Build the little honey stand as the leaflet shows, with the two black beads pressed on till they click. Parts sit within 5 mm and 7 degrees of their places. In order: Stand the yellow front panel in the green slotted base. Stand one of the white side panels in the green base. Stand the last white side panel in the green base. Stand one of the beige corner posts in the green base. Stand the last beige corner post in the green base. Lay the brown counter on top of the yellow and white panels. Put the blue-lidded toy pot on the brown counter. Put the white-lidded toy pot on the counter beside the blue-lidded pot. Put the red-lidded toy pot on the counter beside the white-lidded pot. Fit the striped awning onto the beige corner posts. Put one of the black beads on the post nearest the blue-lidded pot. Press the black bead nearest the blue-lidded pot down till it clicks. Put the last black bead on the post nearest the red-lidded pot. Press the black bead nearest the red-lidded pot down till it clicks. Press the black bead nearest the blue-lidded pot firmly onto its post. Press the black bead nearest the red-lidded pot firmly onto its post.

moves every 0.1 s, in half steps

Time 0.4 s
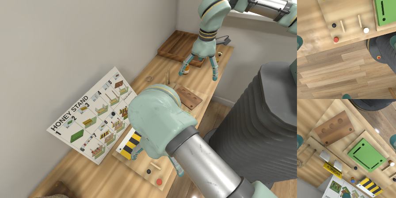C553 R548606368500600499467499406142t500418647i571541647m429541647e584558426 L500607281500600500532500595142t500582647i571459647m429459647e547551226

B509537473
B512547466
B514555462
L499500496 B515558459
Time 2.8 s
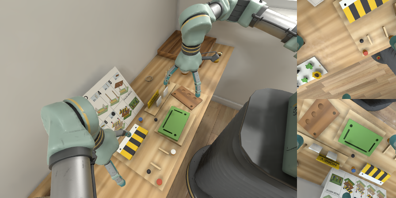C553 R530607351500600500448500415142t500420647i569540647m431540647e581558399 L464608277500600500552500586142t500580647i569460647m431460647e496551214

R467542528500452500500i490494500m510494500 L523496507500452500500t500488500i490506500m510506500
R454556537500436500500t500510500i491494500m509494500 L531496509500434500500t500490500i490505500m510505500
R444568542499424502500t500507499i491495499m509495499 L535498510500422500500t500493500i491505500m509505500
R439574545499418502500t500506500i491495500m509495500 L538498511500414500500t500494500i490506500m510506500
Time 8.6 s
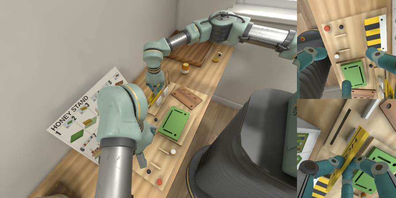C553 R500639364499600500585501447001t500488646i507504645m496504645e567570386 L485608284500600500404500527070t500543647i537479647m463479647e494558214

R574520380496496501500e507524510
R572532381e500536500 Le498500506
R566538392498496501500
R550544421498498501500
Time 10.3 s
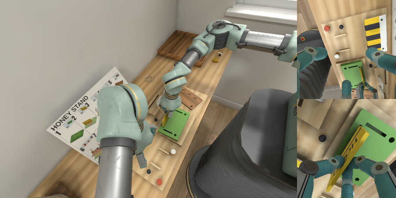C553 R513651340494600501586506450001t500488646i507504645m496504645e567579387 L485608284500600500404500527070t500543647i537479647m463479647e494558215

hold
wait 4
R504500501500502500500
R504502501
R504504501
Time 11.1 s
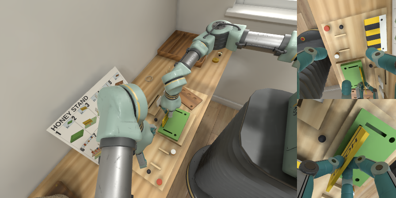C553 R513651340494600501586505449001t500488646i507504645m496504645e567579387 L485608284500600500404500527070t500543647i537479647m463479647e494558215

R504506501
R506504502
R506506502
R504508501502500501500
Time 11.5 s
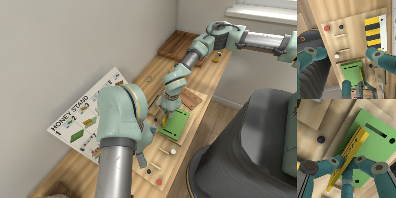C553 R514652340494600501586505449001t500488646i507504645m496504645e568580387 L485608284500600500404500527070t500543647i537479647m463479647e494558215

R502510499502500499500
R501512498504500499500
R501512498
R501514498504500499500
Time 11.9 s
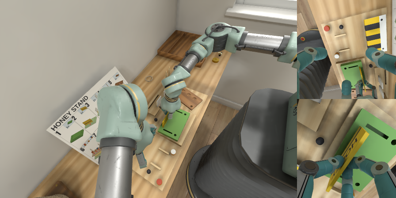C553 R513655340495600503586506449001t500488646i507504645m496504645e567581386 L485608284500600500404500527070t500543647i537479647m463479647e494558215

R502512499
R502508499502500499500
hold
hold
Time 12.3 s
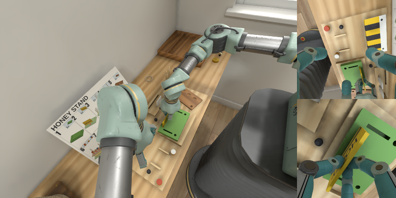C553 R513656339495600504586506449001t500488646i507504645m496504645e566582384 L485608284500600500404500527070t500543647i537479647m463479647e494558215

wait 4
R502500501
hold
hold
Rt500515492i484490489m516489487
R502498501t500507497i492495496m508494495
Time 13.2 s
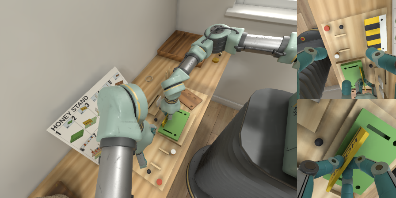C553 R513656339495600504586506449001t500488646i507504645m496504645e566582384 L485608284500600500404500527070t500543647i537479647m463479647e494558215

Rt500499500i500500501m500500501
R502496499t500498500i501501500m499501500
R502492499t500497500i502501500m498501500
R502474501t500497500i503502499m497502499
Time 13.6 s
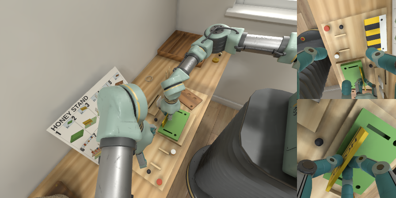C553 R513656339495600504586506449007t500484647i509506645m494506646e566582384 L485608284500600500404500527070t500543647i537479647m463479647e494558215

R501452504t500492500i507504500m490505500
R494432527498500499500t500494500i508504501m489505500 L504496499
R485428554499502498500t500497500
R471456587497502497500i504502501
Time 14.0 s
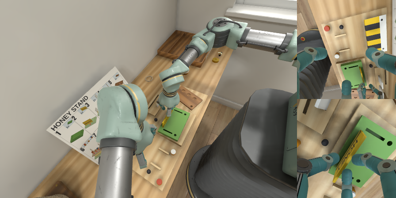C553 R511647344496600503586505449024t500478647i516510646m484510646e567576386 L485608284500600500404500527070t500543647i537479647m463479647e494558215

R462494610495504495500
R459528621
R462542618495504495500
R467540601
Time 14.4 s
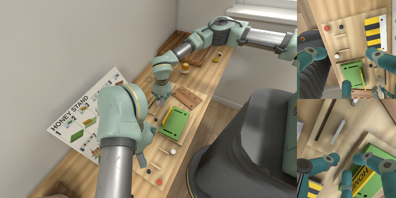C553 R505650361499600501585501447025t500479647i517510646m483511646e569576389 L485608284500600500404500527070t500543647i537479647m463479647e494558214

R476530576499502498500
R489518547m499500501
R495506524
Ri501500500m499500500
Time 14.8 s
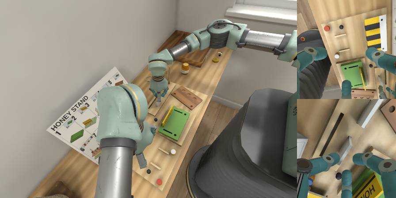C553 R502654369500600500585500447026t500479647i517510646m482511647e569579389 L485608284500600500404500527070t500543647i537479647m463479647e494558214

hold
hold
hold
hold
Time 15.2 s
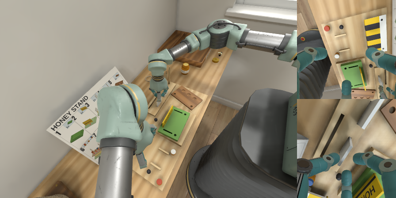C553 R502654369500600500585500447026t500479647i518510646m482511646e569579388 L485608284500600500404500527070t500543647i537479647m463479647e494558214

hold
R502516499
R502534499t500505500i497498500m503498500
R502548499500502500500i496498500m504498500
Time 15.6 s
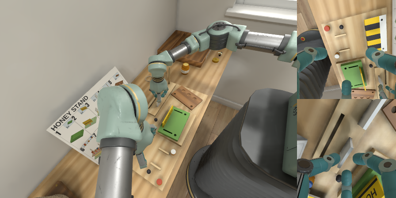C553 R502657369500600500585500447023t500481647i517510646m483510646e569580388 L485608284500600500404500527070t500543647i537479647m463479647e494558214

R502546501t500506500
R502534501t500506500i496498500m504498500
Rt500505500i496498500m504498500
Rt500506500i496498500m504498500
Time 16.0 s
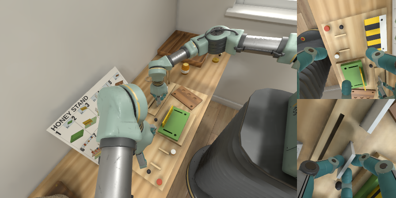C553 R502662369500600500584500446012t500487647i513508647m487508647e568585387 L485608284500600500404500527070t500543647i537479647m463479647e494558214

Rt500501500i496498500m504497500
Ri501500500m504497500
Ri501500500m504496500
Rm505496500
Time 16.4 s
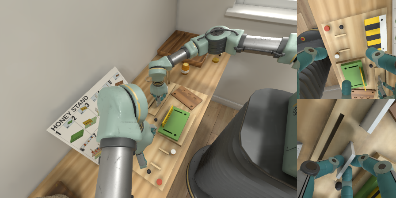C553 R502662369500600500584500446010t500487647i512508647m490507647e568585387 L485608284500600500404500527070t500543647i537479647m463479647e494558214

Rm505496499
Rt500506498i495497498m505496497
Rt500512494i488492493m511492492
Rt500518490i481489487m517488486
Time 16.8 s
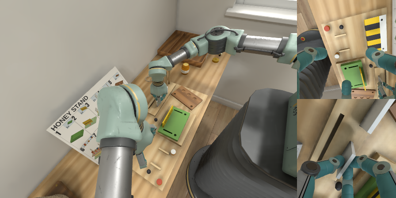C553 R502662369500600500584500446004t500488647i508506645m495506646e568585387 L485608284500600500404500527070t500543647i537479647m463479647e494558214

Rt500518490i484489489m516487487
R504494501t500518490
R504474499i487490491m515487488
R504448499t500517491m515486488
R505412489499508502500m514486488
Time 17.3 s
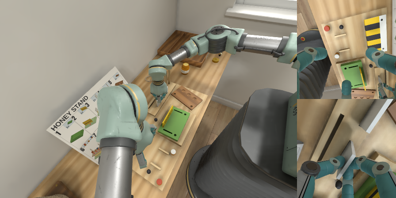C553 R502660369500600500584500446002t500489647i507506644m495505645e568583387 L485608284500600500404500527070t500543647i537479647m463479647e494558214

R509388476499520502500i488489492
R512388449499544502500
R517402426501566502500
R522426409501582502500t500517490m514485488
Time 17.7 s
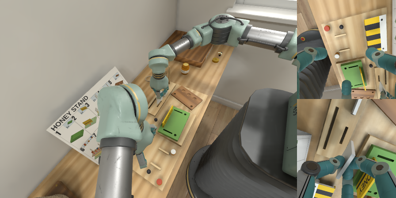C553 R503644363499600501573501432002t500489647i507505645m495505645e569574389 L485608284500600500404500527070t500543647i537479647m463479647e494558214

R523442398501590504500
R523452396498594506500
R524456395498596506500t500518490i489489491m513484488
R524458395498596506500e473504463
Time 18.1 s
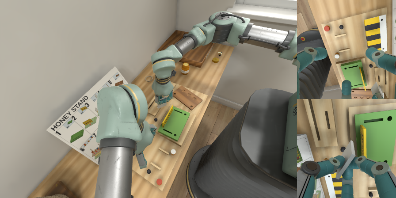C553 R506636347497600502533503405002t500489647i507505645m495505645e566571386 L485608284500600500404500527070t500543647i537479647m463479647e494558214

R524458395498596506500t500517490i485490489m517488487e470510458
R524464395498596506500e470510454
R523474396496594507500e467518449 Le499498504
R521506406496586505500 L504498501
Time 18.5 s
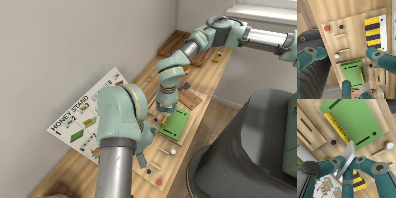C553 R509630331495600503482502402002t500489647i506505644m495505645e562572379 L485608284500600500404500527070t500543647i537479647m463479647e494558214

R518542422496572505500
R514574446497550503500
R509592467499532504500
R506590485
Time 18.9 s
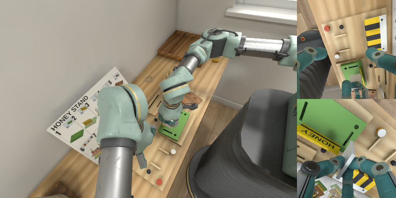C553 R511639321494600504452500412002t500489647i506505644m495505645e559581373 L485608284500600500404500527070t500543647i537479647m463479647e494558215

R506576493
R504548499
hold
R504508501
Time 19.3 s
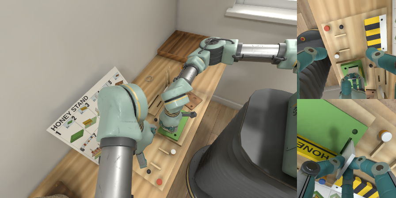C553 R511649320493600504449500414002t500489647i506505644m495505645e559588372 L485608284500600500404500527070t500543647i537479647m463479647e494558215

hold
hold
hold
R499500502503502497500
R499504502506502493500
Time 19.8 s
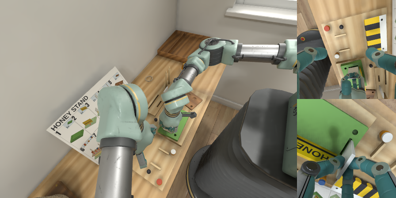C553 R511650320493600504449500414002t500489647i506505644m495505645e559588372 L485608284500600500404500527070t500543647i537479647m463479647e494558215

R499506502
R499506502
R502504501
hold
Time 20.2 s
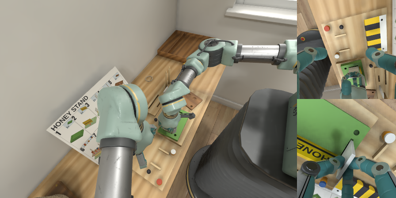C553 R511651320496600507448504414002t500489647i506505644m495505645e558588370 L485608284500600500404500527070t500543647i537479647m463479647e494558215

R504500501
hold
hold
R502498501500502500500
R502500501
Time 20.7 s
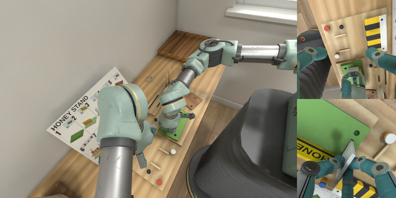C553 R511651321496600507448504415002t500489647i506505644m495505645e558588370 L485608284500600500404500527070t500543647i537479647m463479647e494558215

R502502501
R504504501
R504506499
R506506500
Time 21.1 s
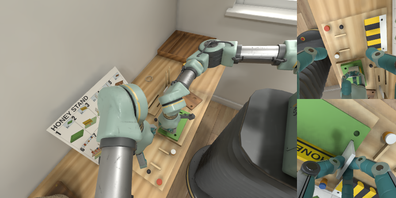C553 R511652320497600507448504415002t500489647i506505644m495505645e558589370 L485608284500600500404500527070t500543647i537479647m463479647e494558215

R504506499
R502506501497500495500
R499508502496500493500
R497510503494500492500
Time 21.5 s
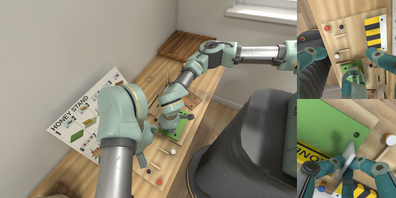C553 R511654320499600506448504415002t500489647i506505644m495505645e558590370 L485608284500600500404500527070t500543647i537479647m463479647e494558215

R497512503496500493500
R499514504496500493500
R499512504496500493500
R501510504
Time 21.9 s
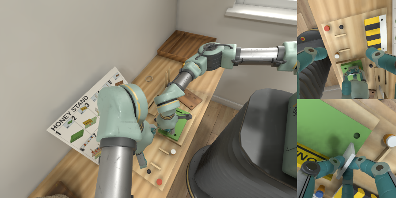C553 R510656321503600503448504415002t500489647i506505644m495505645e558591369 L485608284500600500404500527070t500543647i537479647m463479647e494558215

hold
R502500501t500516491m516486487
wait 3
Rt500511495i490493494m511491492
R504498501t500503499i498498499m503498499
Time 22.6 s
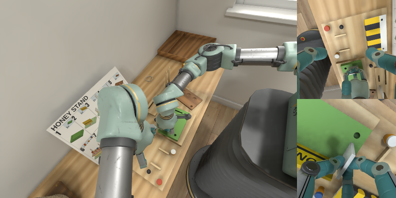C553 R510657321504600503448504415002t500489647i506505644m495505645e558592368 L485608284500600500404500527070t500543647i537479647m463479647e494558215

R502496501t500499500i501500500m499500500
R502492501t500498500i502501500m498501500
R503474503t500497499i503502499m497501499
R503450505t500495499i505502500m494503500
R504418522500506500500t500492499i508503501m488505500
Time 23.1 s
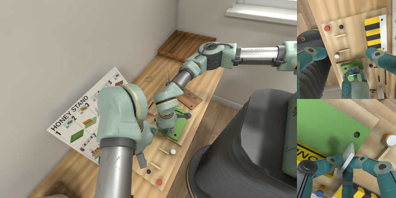C553 R510654321504600503448504415010t500485647i510507644m492507645e558590369 L485608284500600500404500527070t500543647i537479647m463479647e494558215

R506400543499510502500t500494500m490504501
R508416579499520502500i506502502m493502501
R510448611499526502500
R511486636499532502500i502501501
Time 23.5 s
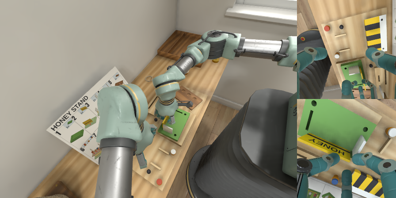C553 R510642331503600502441504419025t500479647i517510646m482511646e561581377 L485608284500600500404500527070t500543647i537479647m463479647e494558215

R512512647499534504500
R513528649499534504500
R514536648499534504500
R511538649499534502500
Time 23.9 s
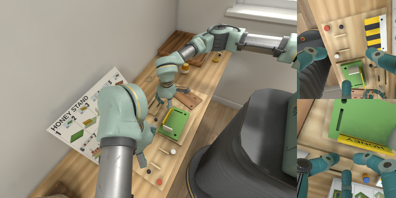C553 R512645353502600501427502431026t500479647i518510647m482511647e571584390 L485608284500600500404500527070t500543647i537479647m463479647e494558215

R512538647499534502500
R512538645499534502500
R512534639499532504500
R511528615499528502500
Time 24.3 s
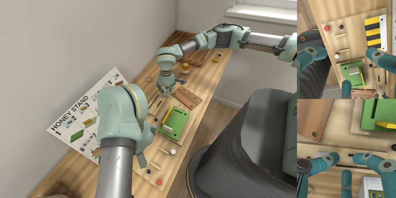C553 R513651376501600500416501445026t500479647i518510647m482511647e580587398 L485608284500600500404500527070t500543647i537479647m463479647e494558214

R508522588501520502500
R507512554501512502500
hold
hold
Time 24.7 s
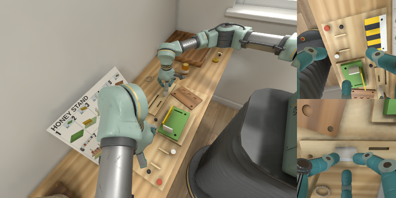C553 R514654387500600500412500453026t500479647i518510647m482511647e583589401 L485608284500600500404500527070t500543647i537479647m463479647e494558214

R501498502500502500500
hold
R502498499
R502500499
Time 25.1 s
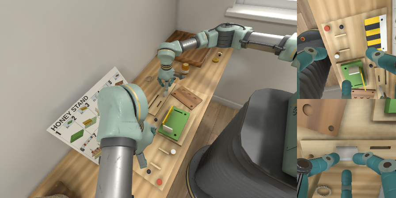C553 R514654387500600500411500454026t500479647i518510647m482511647e583589401 L485608284500600500404500527070t500543647i537479647m463479647e494558214

R502514499
R502532501t500504500i496498500m503498500
R502544501t500505500i496497500m504497500
R502546501t500505500i496497500
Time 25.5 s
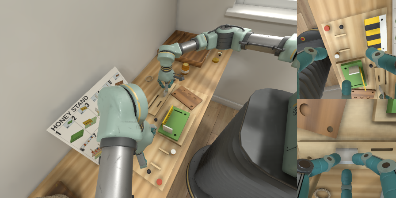C553 R514658387500600500411500454021t500481647i515509647m484509647e583591400 L485608284500600500404500527070t500543647i537479647m463479647e494558214

R502534501t500505500i495497500m504497500
R504520501t500505500i495497500m504498500
Rt500505500i495497500m505498500
Rt500505500i495497500m505498500
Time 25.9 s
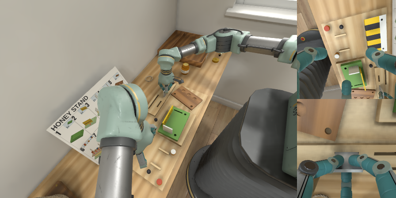C553 R514662388500600500411500454010t500487647i511506647m488507647e583594399 L485608284500600500404500527070t500543647i537479647m463479647e494558214

Rt500505500i497499500m501500500
R502500499t500501500i498499499m502498499
Rt500506496i491496494m510493494
Rt500511493i484492489m519489488
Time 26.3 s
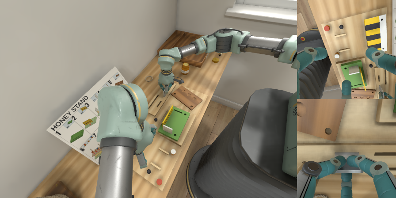C553 R514663388500600500411500454006t500490647i508504646m488507647e583594399 L485608284500600500404500527070t500543647i537479647m463479647e494558214

Rt500515490i480490486m523487484
Rt500514492i483493489
hold
Rm520487486
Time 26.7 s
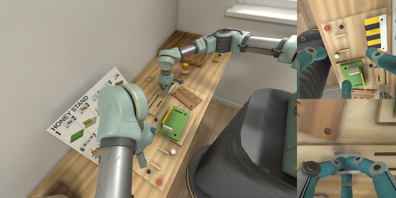C553 R514663387500600500411500454002t500492645i506502645m490507646e583594399 L485608284500600500404500527070t500543647i537479647m463479647e494558214

Ri483494490
hold
R504484501
R504466501
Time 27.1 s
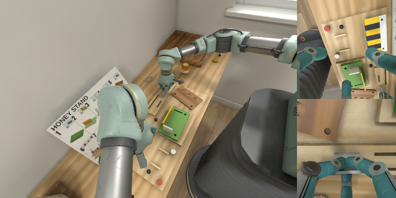C553 R514663387500600500411500454002t500492645i506502645m489506647e583594399 L485608284500600500404500527070t500543647i537479647m463479647e494558214

R507446491500490500500
R513434477502472501500i483496490m521487485
R520438460501450502500
R526452445501432502500
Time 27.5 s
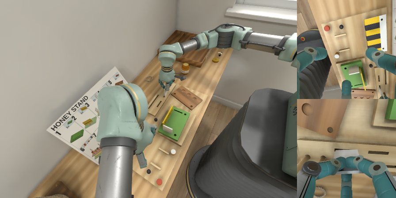C553 R515654385499600501417500444002t500492645i506502645m489506646e584589401 L485608284500600500404500527070t500543647i537479647m463479647e494558214

R531468436501420502500
R532476432503414503500
R534480431504410501500
R535482429504410501500
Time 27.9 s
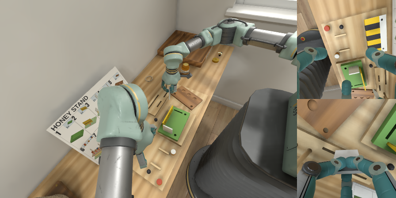C553 R519650375497600502449500414002t500492645i506502645m489506646e585585403 L485608284500600500404500527070t500543647i537479647m463479647e494558214

R535482429506410502500t499512493i483497490m521486485
R533482428506412502500
R533482428506412502500
R533480428506412502500
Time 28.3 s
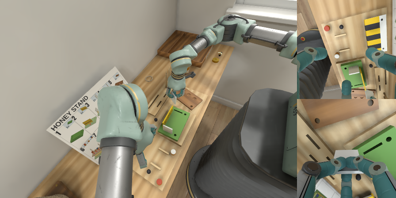C553 R524647364495600503494503400002t500492645i506502645m489506647e583581402 L485608284500600500404500527070t500543647i537479647m463479647e494558214

R534484431506412500500
R534486433506416500500t499512493i483498491
R529500444504430499500
R519518462502452501500
